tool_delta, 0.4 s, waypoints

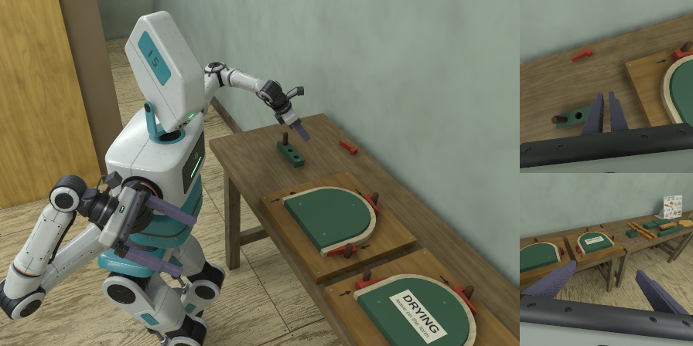R -143 755 693, 87 50 -6, -11 8 -99, 128. L 205 984 1476, 55 82 17, 29 0 -96, 12. Base. Camera 1157, 2 62 78, 100 -3 0

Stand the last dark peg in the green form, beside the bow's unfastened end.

R500500500500500500500 L500500500 B500500594
